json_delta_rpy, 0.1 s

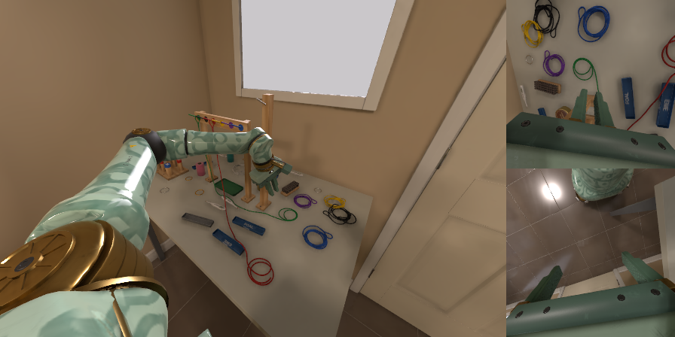R 412 -173 128, 0 0 -100, 0 100 0, 110. L 540 385 164, 32 -9 -94, -94 9 -32, 14. Base. Head 48 30. Camera 148 67 545, 58 64 -50, 74 -67 0

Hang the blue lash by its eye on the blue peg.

{"left": {"position": {"x": 16.6, "y": -17.7, "z": -13.5}, "rotation": {"roll": 0.7, "pitch": 3.5, "yaw": -1.4}}}
